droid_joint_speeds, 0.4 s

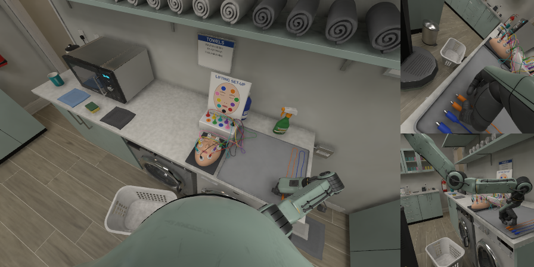R joints 56 31 56 22 -103 -129, 416 -400 22, -2 -17 -98, 28 95 -17, 7, tips 22 38 129, 24 75 130, 8 53 89, -13 49 80. Torso joints 839. Base. Camera 104 8 912, 60 7 -80, 11 -99 0

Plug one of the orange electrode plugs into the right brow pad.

[-0.01, 0.01, -0.12, -0.01, 0.10, -0.05, 0.94, 0.000, 0.000, 0.000, 0.000, 0.000, 0.000, 0.000, 0.000, 0.000, 0.000, 0.000, 0.000, 0.000, 0.000, 0.000, 0.000]
